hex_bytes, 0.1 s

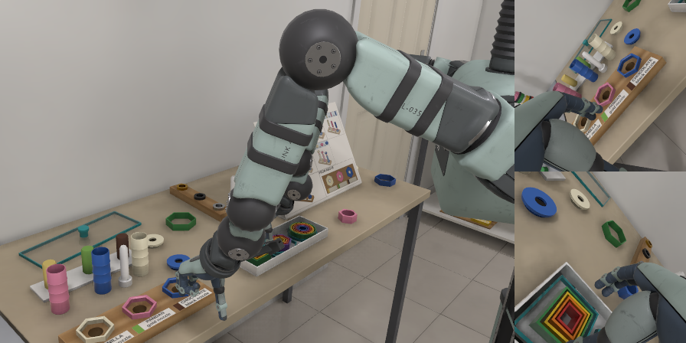R 33 622 1088, -2 100 -1, -73 0 69, 65, tips 13 0 105, 20 78 105, 5 78 105, -9 34 54. L -64 535 712, 1 100 1, 73 0 -69, 81, tips 12 9 104, 20 -87 105, 5 -88 105, -8 -34 55. Base. Camera 681, 2 38 93, 100 -5 0

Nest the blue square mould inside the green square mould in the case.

7AC85B7857FF7FE8B22F0800800800800800800800800800800800800800800800800800800000800800800800800800800800800800800800800800800
